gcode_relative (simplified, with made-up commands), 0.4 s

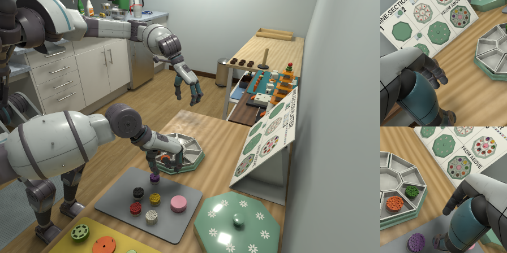R 791 -56 85, 1 1 -100, 81 59 1, 28, tips 21 24 153, 22 92 155, 9 54 92. L 677 356 136, 0 0 -100, -98 18 0, 59, tips 21 -18 153, 33 -98 154, 9 -98 154. Base. Camera 1072 -576 647, -31 78 -55, 92 39 5

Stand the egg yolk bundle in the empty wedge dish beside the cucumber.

T1 G91 G1 X1.5 Y-70.2 Z-4.7 A0.2 B-0.3 C-4.9 S28.4
T2 G91 G1 X0.0 Y0.0 Z0.0 A0.0 B0.0 C0.0 S59.8
